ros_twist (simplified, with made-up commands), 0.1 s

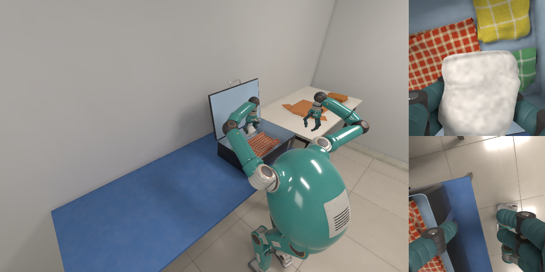R 296 -456 252, 0 0 -100, -100 0 0, 41, tips 0 -30 145, 12 28 146, -12 29 147. L 502 -65 234, 0 0 -100, 11 99 0, 15, tips 0 21 146, 12 -11 146, -12 -11 147. Base. Camera -368 821 1011, 72 -42 -56, -51 -86 -1

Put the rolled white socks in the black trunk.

right_twist: {linear: {x: 0.000, y: 0.000, z: 0.000}, angular: {x: 0.00, y: 0.00, z: 0.00}}
right_gripper: {position: 0.041}
right_thumb: {thumb_x: 0.000, thumb_y: 0.000, thumb_z: 0.000}
right_index: {index_x: 0.000, index_y: 0.000, index_z: 0.000}
right_middle: {middle_x: 0.000, middle_y: 0.000, middle_z: 0.000}
left_twist: {linear: {x: 0.000, y: 0.000, z: 0.000}, angular: {x: 0.00, y: 0.00, z: 0.00}}
left_gripper: {position: 0.014}
left_thumb: {thumb_x: 0.000, thumb_y: 0.000, thumb_z: 0.000}
left_index: {index_x: 0.000, index_y: 0.000, index_z: 0.000}
left_middle: {middle_x: 0.000, middle_y: 0.000, middle_z: 0.000}
cmd_vel: {linear: {x: 0.029, y: -0.145}, angular: {z: -0.01}}
